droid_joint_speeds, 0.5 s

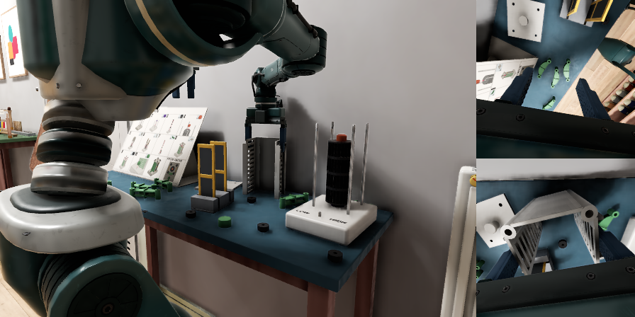R joints 84 -12 -93 48 -93 85 -140, 514 101 152, 0 0 -100, 34 -94 0, 99. L joints 139 66 -123 130 -68 88 -10, 326 260 313, 0 0 -100, -93 -38 0, 66. Torso joints 397. Base. Camera -184 -521 285, 67 72 -18, 73 -68 0

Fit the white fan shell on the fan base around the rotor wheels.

[0.30, 0.27, 0.17, 0.50, 0.16, 0.27, 0.29, 0.15, 0.00, 0.00, 0.00, 0.00, 0.00, 0.00, 0.00, 0.40, 0.000, 0.000, 0.000, 0.000]
